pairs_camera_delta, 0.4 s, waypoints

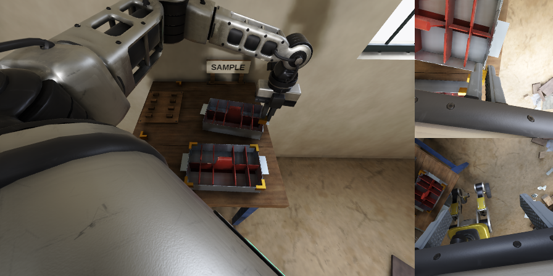R 354 -1 11, 0 59 81, 74 54 -40, 110. L 198 -72 516, 0 60 80, 98 17 -13, 7. Base. Head 42 54. Camera 467, 0 -59 -81

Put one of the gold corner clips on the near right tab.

R: position x=+0 y=+0 z=+0 rotation rx=-0.1 ry=+0.0 rz=+0.0 | L: position x=+4 y=+0 z=+0 rotation rx=+0.1 ry=+0.0 rz=-0.3 grip=-7 | base forward=+0 left=+0 turn_left=+0.0
